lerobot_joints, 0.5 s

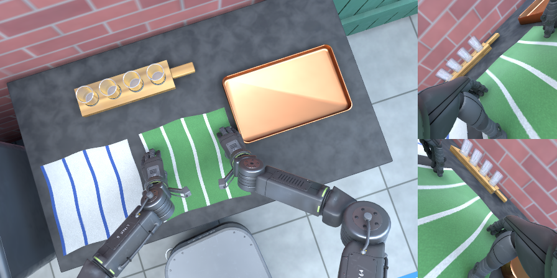R joints 46 47 -83 86 -160 41 -111, 537 -238 12, 1 1 -100, 100 2 1, 78, tips 13 -6 105, 18 85 106, 4 84 105, -10 85 103, -23 84 88. L joints 56 7 -96 64 21 -51 78, 562 -30 12, 1 -1 -100, -99 12 -1, 78, tips 13 6 105, 18 -85 105, 3 -84 105, -10 -85 103, -24 -84 88. Torso joints 830. Base. Camera 494 -160 1125, 8 -3 -100, -41 -91 0
{"right_j1.pos": 45.5, "right_j2.pos": 46.9, "right_j3.pos": -82.6, "right_j4.pos": 86.5, "right_j5.pos": -159.9, "right_j6.pos": 41.2, "right_j7.pos": -111.4, "right_grip.pos": 97, "right_thumb_x.pos": 12.6, "right_thumb_y.pos": -6.1, "right_thumb_z.pos": 104.6, "right_index_x.pos": 17.6, "right_index_y.pos": 84.9, "right_index_z.pos": 105.7, "right_middle_x.pos": 3.7, "right_middle_y.pos": 84.4, "right_middle_z.pos": 105.4, "right_ring_x.pos": -10.5, "right_ring_y.pos": 85.4, "right_ring_z.pos": 102.6, "right_little_x.pos": -23.4, "right_little_y.pos": 84.1, "right_little_z.pos": 87.9, "left_j1.pos": 55.6, "left_j2.pos": 7.5, "left_j3.pos": -95.6, "left_j4.pos": 63.5, "left_j5.pos": 21.3, "left_j6.pos": -51.4, "left_j7.pos": 78.2, "left_grip.pos": 97, "left_thumb_x.pos": 13.0, "left_thumb_y.pos": 6.3, "left_thumb_z.pos": 104.6, "left_index_x.pos": 17.8, "left_index_y.pos": -85.0, "left_index_z.pos": 105.4, "left_middle_x.pos": 2.8, "left_middle_y.pos": -84.4, "left_middle_z.pos": 105.0, "left_ring_x.pos": -10.5, "left_ring_y.pos": -85.3, "left_ring_z.pos": 102.6, "left_little_x.pos": -23.8, "left_little_y.pos": -84.5, "left_little_z.pos": 87.7, "t1.pos": 830.0, "forward.pos": 0.0, "left.pos": 0.0, "turn_left.pos": 0.0}

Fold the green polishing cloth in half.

{"right_j1.pos": 45.5, "right_j2.pos": 46.4, "right_j3.pos": -82.7, "right_j4.pos": 85.5, "right_j5.pos": -159.5, "right_j6.pos": 40.8, "right_j7.pos": -111.7, "right_grip.pos": 59, "right_thumb_x.pos": 13.4, "right_thumb_y.pos": 16.9, "right_thumb_z.pos": 107.1, "right_index_x.pos": 17.6, "right_index_y.pos": 76.0, "right_index_z.pos": 107.6, "right_middle_x.pos": 3.6, "right_middle_y.pos": 78.7, "right_middle_z.pos": 105.3, "right_ring_x.pos": -10.5, "right_ring_y.pos": 80.4, "right_ring_z.pos": 102.6, "right_little_x.pos": -23.4, "right_little_y.pos": 81.1, "right_little_z.pos": 88.9, "left_j1.pos": 55.3, "left_j2.pos": 6.8, "left_j3.pos": -95.6, "left_j4.pos": 62.0, "left_j5.pos": 21.4, "left_j6.pos": -50.6, "left_j7.pos": 77.9, "left_grip.pos": 96, "left_thumb_x.pos": 12.9, "left_thumb_y.pos": 6.1, "left_thumb_z.pos": 104.8, "left_index_x.pos": 17.7, "left_index_y.pos": -85.3, "left_index_z.pos": 105.4, "left_middle_x.pos": 3.8, "left_middle_y.pos": -84.4, "left_middle_z.pos": 105.0, "left_ring_x.pos": -10.4, "left_ring_y.pos": -85.5, "left_ring_z.pos": 102.6, "left_little_x.pos": -23.7, "left_little_y.pos": -84.6, "left_little_z.pos": 87.8, "t1.pos": 829.4, "forward.pos": 0.0, "left.pos": 0.0, "turn_left.pos": 0.0}
